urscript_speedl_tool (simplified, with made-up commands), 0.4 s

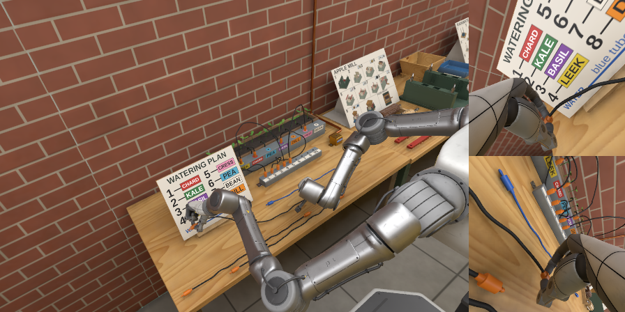R 237 964 937, 50 83 23, -36 -4 93, 2, tips 18 37 122, 19 63 123, 7 49 67, -11 47 60. L -263 877 746, -42 89 -20, 61 11 -78, 2, tips 18 -38 122, 19 -63 124, 7 -48 67, -11 -47 60. Base. Camera 1003, -7 60 80, 99 12 0

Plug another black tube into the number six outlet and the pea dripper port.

right: speedl(in_tool([-0.028, 0.033, -0.020, 0.10, 0.41, 0.11]), a=5)
right: rq_move(255)
right: set_thumb([0.000, 0.000, 0.000])
right: set_index([0.000, 0.000, 0.000])
right: set_middle([0.000, 0.000, 0.000])
right: set_ring([0.000, 0.000, 0.000])
left: speedl(in_tool([0.005, -0.076, -0.179, -0.08, 0.46, -0.32]), a=5)
left: rq_move(254)
left: set_thumb([0.000, 0.002, 0.001])
left: set_index([-0.001, 0.000, -0.001])
left: set_middle([0.000, 0.000, 0.000])
left: set_ring([0.000, 0.000, 0.000])
set_base([0.000, 0.000, 0.000])
